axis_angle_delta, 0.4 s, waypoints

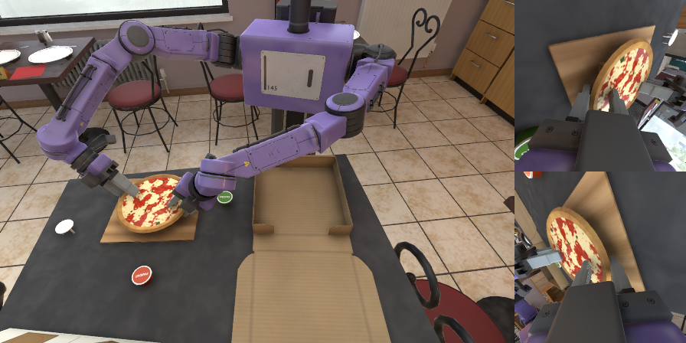R 582 -359 887, 0 64 -77, 0 -77 -64, 37. L 585 -200 886, 0 -64 -77, 1 -77 64, 37. Base. Camera 931 131 1455, -66 -21 -72, -28 96 -3

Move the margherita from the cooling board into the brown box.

right position: 0.1 0.4 5.7; rotation: 0.96 -0.28 -0.08 0.4; gripper: 3.6
left position: -0.2 -0.4 5.8; rotation: -0.83 -0.26 -0.49 0.4; gripper: 3.6
base: 0.0 0.0 0.0
